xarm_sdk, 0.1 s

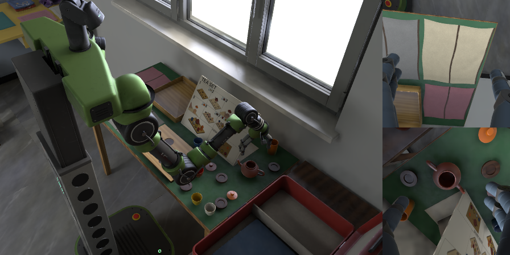R 616 -283 194, 0 0 -100, -93 38 0, 112, tips 0 -65 145, 12 64 146, -12 64 146. L 268 621 225, 0 0 -100, -9 100 0, 126, tips 0 75 145, 12 -74 147, -12 -74 147. Base. Camera -243 -979 1338, 42 59 -69, 81 -58 0
right.set_servo_cartesian([615.9, -283.2, 194.2, 179.9, 0.0, -112.1])
right.set_gripper_position(755)
right.move_thumb(0.0, -65.0, 145.4)
right.move_index(11.5, 64.1, 146.2)
right.move_middle(-11.5, 64.1, 146.2)
left.set_servo_cartesian([267.7, 621.3, 224.9, -179.9, 0.0, -175.1])
left.set_gripper_position(850)
left.move_thumb(0.0, 75.2, 145.4)
left.move_index(11.5, -74.1, 146.5)
left.move_middle(-11.5, -74.1, 146.5)
base.move(0.0, 0.0, 0.0)

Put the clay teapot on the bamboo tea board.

right.set_servo_cartesian([616.0, -282.0, 184.6, 179.9, -0.1, -112.1])
right.move_thumb(0.0, -65.0, 145.3)
right.move_index(11.5, 64.0, 146.2)
right.move_middle(-11.5, 64.0, 146.2)
left.set_servo_cartesian([267.6, 621.2, 223.9, -179.9, 0.0, -175.1])
base.move(0.0, 0.2, 0.0)
